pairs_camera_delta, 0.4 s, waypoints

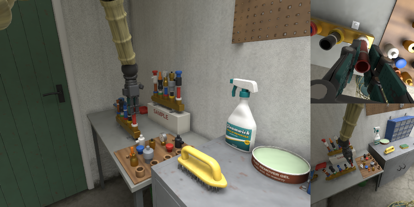R -122 40 887, 4 96 28, 52 22 -83, 17. Camera 449, -4 -96 -28

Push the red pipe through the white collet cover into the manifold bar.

position x=-1 y=-2 z=+0 grip=+11
